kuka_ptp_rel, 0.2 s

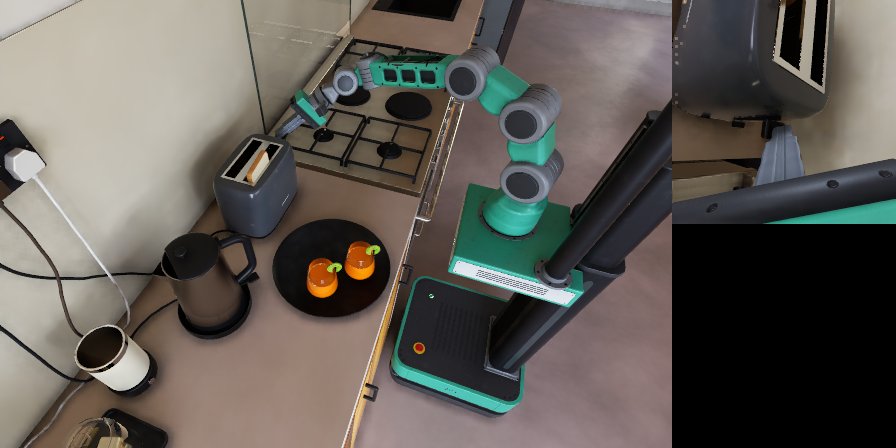R joints 19 23 38 54 -40 19 -110, 776 -31 174, 69 40 -60, 52 31 80, 0. Torso joints 574. Camera 268 821 913, 22 -59 -77, -94 -35 0

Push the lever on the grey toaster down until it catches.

PTP_REL {A1 -0.03, A2 1.28, A3 1.07, A4 0.04, A5 0.36, A6 -1.99, A7 -1.52}
GRIP(1.3)
